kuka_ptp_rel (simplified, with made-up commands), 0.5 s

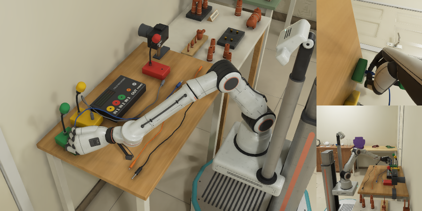R joints -51 29 90 -113 37 37, 688 496 54, 84 -33 -43, 39 92 6, 0, tips 23 52 154, 26 79 156, 9 64 89, -14 61 80, -31 59 72. Torso joints 246. Base. Camera -146 1281 1266, 35 -64 -69, -88 -48 0

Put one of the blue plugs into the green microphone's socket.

PTP_REL {A1 -0.13, A2 -0.13, A3 -2.29, A4 7.76, A5 -0.54, A6 -9.73}
GRIP(0.2)
SET_thumb({thumb_x -1.2, thumb_y 0.0, thumb_z 0.1})
